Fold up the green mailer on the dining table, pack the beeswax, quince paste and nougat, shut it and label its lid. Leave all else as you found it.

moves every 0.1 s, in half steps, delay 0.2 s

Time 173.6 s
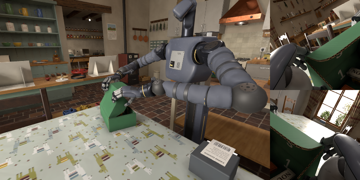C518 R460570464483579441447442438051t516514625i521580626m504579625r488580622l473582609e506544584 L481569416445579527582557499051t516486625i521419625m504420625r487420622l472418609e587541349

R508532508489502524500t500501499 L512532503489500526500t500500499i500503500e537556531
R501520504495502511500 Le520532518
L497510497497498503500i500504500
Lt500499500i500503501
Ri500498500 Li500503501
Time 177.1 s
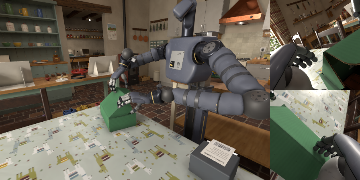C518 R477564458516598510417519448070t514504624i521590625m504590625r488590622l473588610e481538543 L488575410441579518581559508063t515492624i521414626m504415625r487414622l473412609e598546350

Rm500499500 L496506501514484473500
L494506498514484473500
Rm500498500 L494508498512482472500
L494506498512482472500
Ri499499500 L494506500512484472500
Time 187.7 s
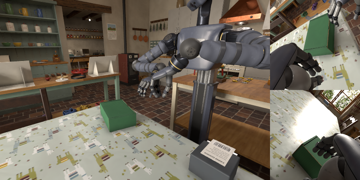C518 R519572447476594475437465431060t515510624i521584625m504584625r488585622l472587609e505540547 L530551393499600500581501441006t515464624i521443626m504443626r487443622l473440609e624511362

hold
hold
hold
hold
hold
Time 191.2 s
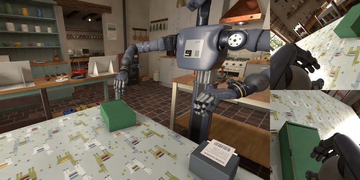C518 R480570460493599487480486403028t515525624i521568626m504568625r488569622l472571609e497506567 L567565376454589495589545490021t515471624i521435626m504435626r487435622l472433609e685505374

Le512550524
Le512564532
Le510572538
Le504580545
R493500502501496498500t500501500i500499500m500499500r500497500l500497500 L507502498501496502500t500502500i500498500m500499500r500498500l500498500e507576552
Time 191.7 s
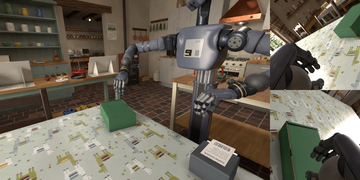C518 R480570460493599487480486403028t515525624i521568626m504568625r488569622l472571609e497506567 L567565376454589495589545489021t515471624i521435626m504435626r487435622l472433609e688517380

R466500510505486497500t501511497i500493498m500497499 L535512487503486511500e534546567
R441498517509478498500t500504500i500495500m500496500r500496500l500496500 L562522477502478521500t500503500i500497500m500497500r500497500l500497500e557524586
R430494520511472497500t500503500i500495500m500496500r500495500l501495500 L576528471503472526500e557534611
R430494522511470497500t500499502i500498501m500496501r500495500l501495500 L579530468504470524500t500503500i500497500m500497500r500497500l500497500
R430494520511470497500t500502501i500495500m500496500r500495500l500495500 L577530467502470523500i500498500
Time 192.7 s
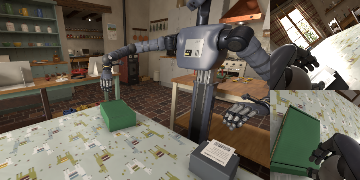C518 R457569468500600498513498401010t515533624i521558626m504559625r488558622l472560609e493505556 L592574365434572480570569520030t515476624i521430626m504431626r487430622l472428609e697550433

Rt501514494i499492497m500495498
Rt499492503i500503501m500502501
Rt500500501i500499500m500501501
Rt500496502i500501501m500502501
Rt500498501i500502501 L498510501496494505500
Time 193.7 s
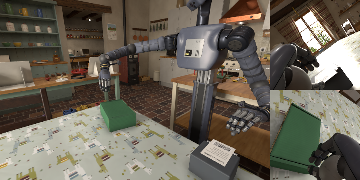C518 R455569468500600500517500401004t515537624i521556625m504557625r488558622l473560609e493505555 L594579364428562469558578524031t515476624i521430626m504430626r487430622l472428609e684561449

L457538468495490511500t500497500i500502500r500503500l500503500
L463520469t501492498i500504499m500503499r500506500l500505500
L473506476t500495500i500506500m500506500r500506500l500505500
L482500483r500505500l500505500
L491500489i500504500m500505500
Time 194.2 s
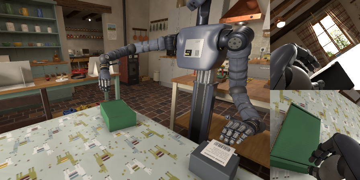C518 R455569468500600500517500401005t515537624i521556625m504557625r488558622l473560609e493505555 L586588360425550457543587525028t515474624i521431626m504431626r487432622l472430609e662571454

Li500501500m500501500
L498500499t500494499i500503499m500502499
R500500500 Lt500496500i500505500m500505500r500505500l500505500
Lt500496500r500506500
Lt500497500m500504500r500506500l500505500
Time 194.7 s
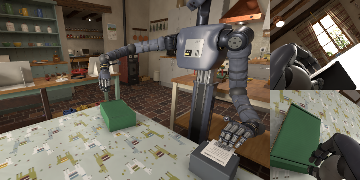C518 R455569468500600500517500401005t515537624i521556625m504557625r488558622l473560609e493505555 L582589357425550457543587525017t515469624i521437625m504437625r487437622l472436609e661571451

Lt500496500i500505500m500505500r500506500l500505500
Lt500496500i500505500m500505500r500506500l500505500
Lt500497500i500505500m500505500l500505500
Lt500496500i500505500m500501500l500504500
Lt500495500i500500499
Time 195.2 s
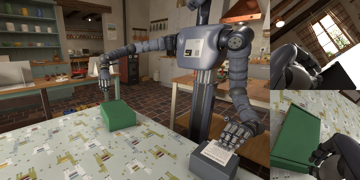C518 R455569468500600500517500401005t515537624i521556625m504557625r488558622l473560609e493505555 L582588357425550457543587525004t515463624i521444626m504444626r487446622l472443609e661571452

Lt500498499i500502499m500502499r500502499l500504500
Lt500494498i500505498m501504499l500504500
Lt501491497i499507498m501505498r501503499
Lt501491497
Lm500504498
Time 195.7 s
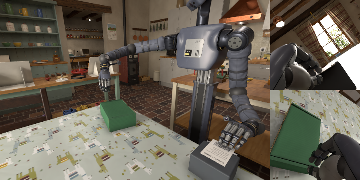C518 R455569468500600500517500401005t515537624i521556625m504557625r488558622l473560609e493505555 L582588357425550457543587525002t515463625i521446626m504445626r487448622l472449609e661571452

hold
hold
hold
hold
hold
hold
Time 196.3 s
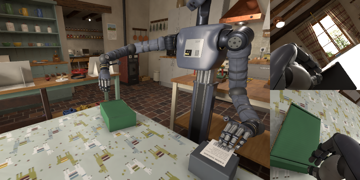C518 R455569469500600500517500401005t515537624i521556625m504557625r488558622l473560609e493505555 L582588357425549457543587525000t515461624i521446626m504446626r488448622l472451609e661572451

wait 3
R503500497 L504494501
R504500495 L504484499
R504500493 L501470498e532492488
R504500493 L497458495e546488477
R504500493 L494446492e545486473
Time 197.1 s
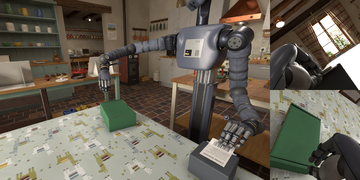C518 R455569468500600500517500401005t515537624i521556625m504557625r488558622l473560609e493506554 L581586356425550457543587525000t515460624i521447625m504447625r488449622l472451609e661571451

R502502494 L491440489e536488468
R502502494 L485438488e533488463
R502502494 L480440488e527490462
R502500492 L467440506500502500500e525488463
R504502493 L451446528498504499500e527486460
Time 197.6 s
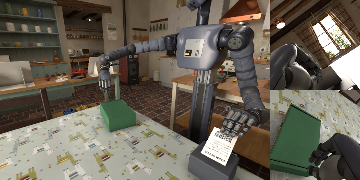C518 R456569466500600500517500401005t515537624i521556625m504557625r488558622l473560609e492506553 L579571354425550457543587525000t515459624i520448625m504448625r488450622l472451609e672568443

R504502495 L434466551498504499500e517490467
R504502495 L424490564499506502500e498500477
R502500494 L419500569499508502500e488504476
R502502492 L417502569500508500500e485502465
R502502492 L419500569500508500500e483500450
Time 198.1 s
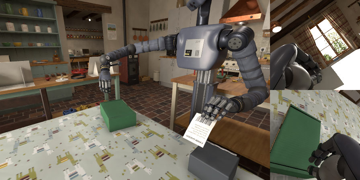C518 R456570464500600500517500401005t515537624i521556625m504557625r488558622l473560609e492506552 L563563365423550460544587523000t515459624i520448625m504448625r488450622l472451609e677566434

R502502492 L419500569500508500500e476502444
R502500494 L420500567500506500500e464506449
R502500494 L419502569500506500500
R502502494 L419502569500508500500
R504502495 L419502569500508500500
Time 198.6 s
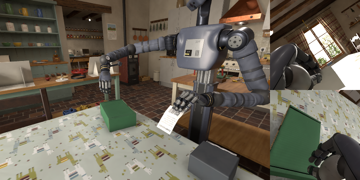C518 R457570462500600500517500401005t515537624i521556625m504557625r488558622l473560609e492506551 L541563384421550464546587520000t515459624i520448625m504448625r488450622l472451609e670567422

R504502493 L419500569500508500500e430518500
R504500493 L419500569502508501500e427520511
R502500492 L421502570502508501500e423518516
R502502492 L421502570500508500500t500495498i500505498e424514521
R502502492 L419500569500508500500e421506510
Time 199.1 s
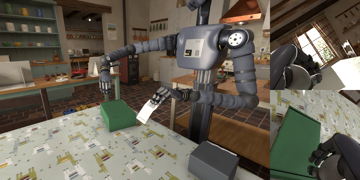C518 R458571461500600500517500401005t515537624i521556625m504557625r488558622l473560609e491506550 L519563403419550470547587517000t515459624i520448625m504448625r488450622l472451609e652571420

R504502495 L419500569500508500500e419496486
R504500495 L419502569500508500500e416490475
R502500492 L420502567500508500500e416490496
R502500492 L419500569500508500500
R502502494 L421500570501508498500
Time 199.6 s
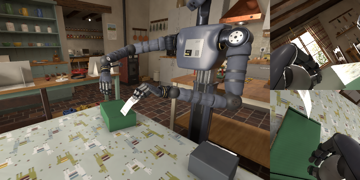C518 R458571459500600500517500401005t515537624i521556625m504557625r488558622l473560609e491507548 L498564422417550475548587514000t515460623i521448625m504448625r488450622l472451609e630572421

R504502495 L421502570501506498500
R504500493 L424506566500506500500e419476515
R504500495 L444516545500506500500e437472487
R501500496 L470526521e461478477
R501500496 L490520506
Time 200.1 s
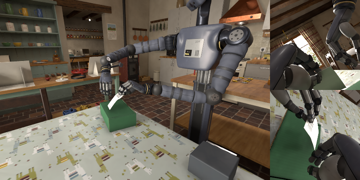C518 R459571457500600500517500401005t515537624i521556625m504557625r488558622l473560609e491507547 L477565441416550480549587511000t515460623i521448625m504448625r488450622l472451609e608569428

hold
hold
hold
L507516504e501498488
L514532508e503496480
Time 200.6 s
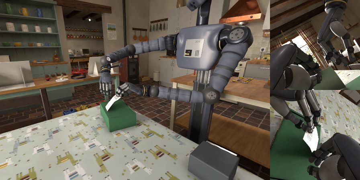C518 R459571456500600500517500401005t515537624i521556625m504557625r488558622l473560609e491507546 L475568442416550481549586511000t515460623i521448625m504448625r488450622l472451609e603566425

L519540507e508500488
L520540510
L518542509
L515536506
L510528503
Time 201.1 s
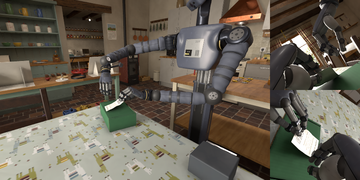C518 R459571456500600500517500401005t515537624i521556625m504557625r488558622l473560609e491507546 L479577444416550481549586511000t515460623i521448625m504448625r488450622l472451609e605566423

L507520504
hold
hold
hold
hold
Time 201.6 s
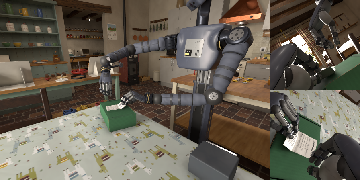C518 R459571456500600500517500401005t515537624i521556625m504557625r488558622l473560609e491507546 L481583445416550481549586511000t515460623i521448625m504448625r488450622l472451609e606567424

hold
hold
L500498500
hold
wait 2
R518520465
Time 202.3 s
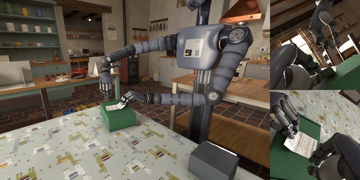C518 R459571456500600500517500401005t515537624i521556625m504557625r488558622l473560609e491507546 L481582445416550481549586511000t515460623i521448625m504448625r488450622l472451609e606567424

R535540431
R544558423
R536562437
R522550466
R508532492e502510486
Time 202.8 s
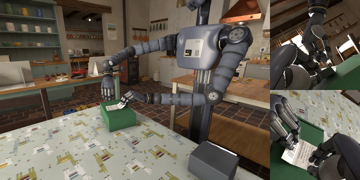C518 R464579445500600500517500401005t515537624i521556625m504557625r488558622l473560609e491511538 L481582445416550481549586511000t515460623i521448625m504448625r488450622l472451609e606567424

R499522502
R501526502i500502500 Lt500493498m500500501
R501528502 Li500504499
Lm500501500
Lm500502499
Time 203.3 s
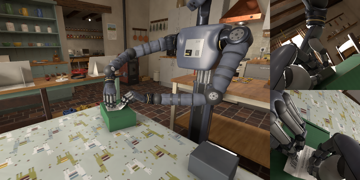C518 R467585441500600499516499401005t515537624i521556625m504557625r488558622l473560609e491514533 L481582445416550481549586511000t515461624i521449625m504449625r488450622l472451609e606567424

Rt500503499i500499500
Rt500509498i500496499m500499500 L497502497
Rt501514495i500493498m500497499
Rt501515495 Lr500501499
hold
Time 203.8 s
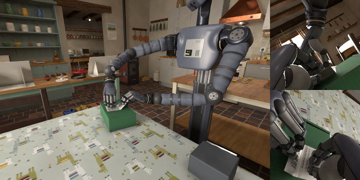C518 R467585441499600500516500401005t515537624i521556625m504557625r488558622l473560609e491514533 L481582445416550481549587511000t515461624i521448625m504449625r488450622l472451609e606567424

Rt501509497 Lt500494498
Rt501507498i500499500 Lt500497500i500502500m500501500
Rt501505499 Lt500501500i500499500m500499500r500499500
Rt500504499i500501500m500501501 Lt500502500i500498500m500498500r500498500l500498500
Rt500502500 Lt500503500i500496500m500496500r500496501l500496500
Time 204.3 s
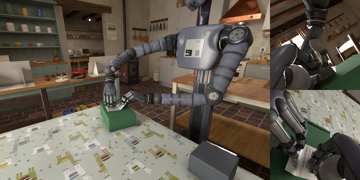C518 R467585441499600499516500401000t515542622i521552624m504554624r488558622l473560609e491514533 L481582445416550481549587510000t515461624i521448626m504449625r488450621l472451609e606567424

Rt500501500i500502501 Lt500504500i500495500m500495500r500495501l500495500
Rt500499501m500502501 Lt500509500i500491500m500490500r500491500l499489500
Ri500502501 Lt500510500m500492500r500491500l500487500
Rt500498501 Lt500509500r500493500l500490500
Rt500498501i500503501 Lt500506500r500496500
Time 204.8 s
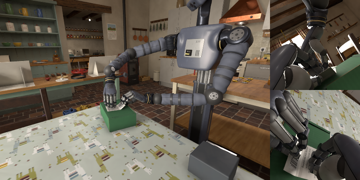C518 R467585441499600499516499401000t515542623i521553624m504554624r488558622l473560609e491514533 L481582445416550481549587510008t515466624i521443625m504443625r488444622l472445609e606567424

Rt500497501
Rm500502501 Lt499503500
hold
Rt500497501i500503501
Lt499502501
hold
Lt499502501
hold
L500502500
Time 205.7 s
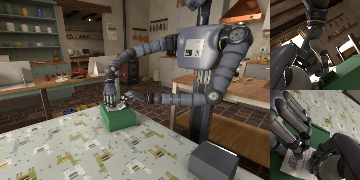C518 R467585441499600499516499401000t515541623i521553624m504555624r488558622l473560609e491514533 L481582445416550481549587511019t515472624i521438626m504438625r488437621l472435609e606567424

L505500504t499502501
L513498506t499501500
Rt500498501 L518498509
Ri500502501 L524496511t500499500
L520494510t500497500
L525488501t500496500
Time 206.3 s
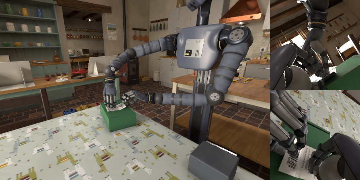C518 R467585441499600499516499401000t515541623i521554624m504555624r488558622l473560609e491514533 L484582446416550481549586510020t514473625i521438626m504438625r488437621l472435609e609568424

L530478489
L537464464
Ri500503501 L541458441e549498451
Rt500497501 L528470450
L509488475
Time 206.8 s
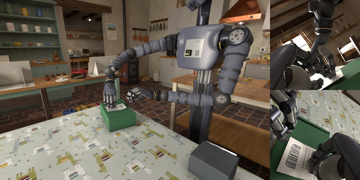C518 R467585441499600499516499401000t515541623i521553624m504555624r488558622l473560609e491514533 L492576444416550481549586511017t515469625i521438626m504438625r488437621l472435609e618570421

hold
hold
hold
hold
L494504498
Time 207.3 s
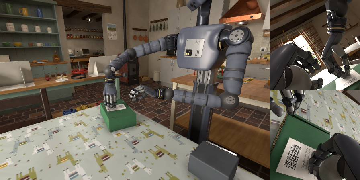C518 R467585441499600499516499401000t515540623i521553624m504555624r488558622l473560609e491514533 L496571438416550481549587510016t515469625i521438626m504437625r488437621l472435609e622570416

L492508498
hold
hold
L497502497
hold
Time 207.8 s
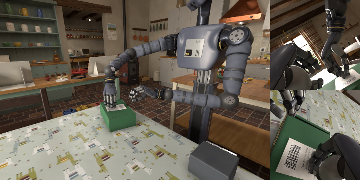C518 R467585441499600499516499401000t515540623i521553624m504555624r488558622l473560609e491514533 L496572438416550481549587511016t515469625i521438626m504437625r488437621l472435609e622570416

L497502495t500502500i500498500m500498500r500498500l500498500
R501510504t500496501i500504501m500502501r500501500l500501500 L502498478502504494500i500497500
R499492504t500494501i500506501m500504501r500503500l500503500 L506490454502508486500i500498500
R484486498t500492501i501507501m500505501r500504500l500504500 L512482439503510482500t500504500i500497500m500496500r500497500l500497500
R467486493m500505500l500504500 L517478438503510482500t501502500i500499500m500498500r500498500l500498500
R469498494r500502500l500502500 L518480441501512482500t501505500i500495500m500495500r500495500l500495500
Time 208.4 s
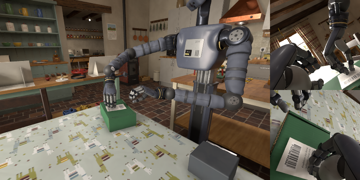C518 R467584441500600500517500401006t515536624i521558625m504558625r488559622l473561609e491514533 L496571432418556485555583509020t514471625i521435626m504436625r488435622l472433609e623568411

R483514495i500501500 L516482442501512482500t500502500i500498500m500499500r500498500l500498500
R492522498 L514482442503510482500t500505500i500495500m500495500r500495500l500495500
R498520499 L514482442503510482500t500502500i500499500m500499500r500499500l500498500
R501510502 L516482442503512482500t500506500i500494500m500494500r500495500l500494500e505412414
R503496503i500502500 L513484444503512482500t500501500i500499500m500499500r500499500l500499500e496388410
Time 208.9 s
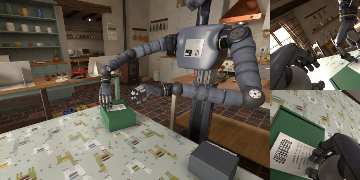C518 R461585439500600499517499401014t516532624i521560625m504562625r488562622l472564609e491515529 L501566416427568493568573504031t515476625i521430626m504430625r488430622l472428609e626555388

R527490514 L509486444503510482500t500506500i500494500m500494500r500494500l500494500e483360410
R558488530i500501500 L510484447502510484500l500496500e477346423
R565494534 L515482452502508486500t500505500i500495500m500495500r500495500l500495500e481360447
R542508522 L512486462499506487500e488396470
R515520506 L507492473501504490500e492434485
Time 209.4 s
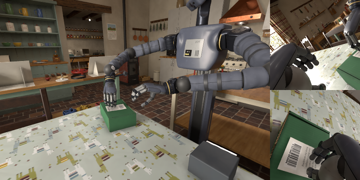C518 R469583443500600500517500401015t515532624i521562625m504562625r488562622l473564609e491513535 L505562402438579501579562498043t515482625i521424626m504424625r488424622l472421609e623524366

R502526499 L502500486
R499512498
R503498503
R512490508t499502500
R529486514e498482524
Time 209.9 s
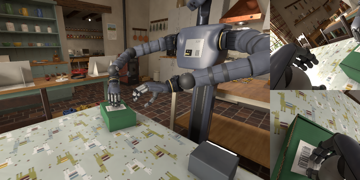C518 R473585445499600500517500401016t515531624i521562625m504562625r488562622l472564609e491513539 L507561397443582503582557497047t515484625i521422626m504422625r488422622l472420609e622508362

R537494516e499484525
R525508513
R509518505
R502524501
R501520498t500499500
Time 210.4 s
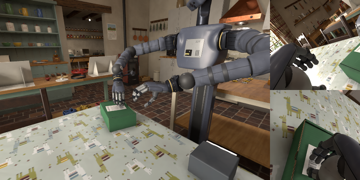C518 R479585448499600500517500401014t515533624i521562625m504562625r488562622l472564609e491511544 L507561397443582503582557497047t515484625i521422626m504422625r488422622l472420609e622508362

hold
R499518502t500501500
R499518502501500498500
hold
hold
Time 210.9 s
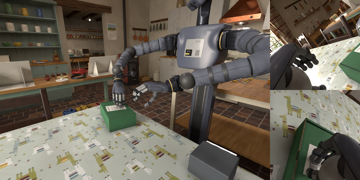C518 R479585447499600500516500401016t515531624i521562625m504562625r488562622l472564609e491512543 L507561397443582503582558497047t515484625i521422626m504422625r488422622l472420609e622509362

hold
Ri500499500 L498500499
Rt500502500
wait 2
R499498502
R498476506t500499500i500502500m500502500r500503500l500502500
R488448522
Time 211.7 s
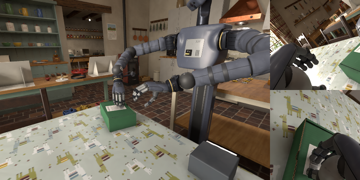C518 R479585447500600500516500401015t515531625i521562625m504562625r488562622l472564609e491512543 L507560398443582503582558497047t515484625i521422626m504422625r488422622l472420609e622508362

R481432547t500495500i500504500m500503500r500504500l500504500 L502498501
R476436566t500495500i500504500m500504500r500503500l500504500e507464560
R471448575r500503500
R466462578t500495500i500505500m500505500r500505500l500505500
R467470582r500503500
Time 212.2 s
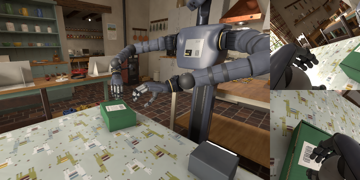C518 R476573456500600500516500401021t515529624i521565625m504565625r488566622l472568609e492506553 L507561397443582503582557497047t515484625i521422626m504422625r488422622l472420609e622508362

R467474584t500494500i500506500m500506500r500506500l500506500
R467474584t500497500i500503500m500503500r500503500l500503500
R467476584t500494500i500506500m500506500r500506500l500506500
R467476582t500497500i500503500m500503500r500503500l500503500 L500500500
R474482565t500495500i500505500m500505500r500505500l500505500
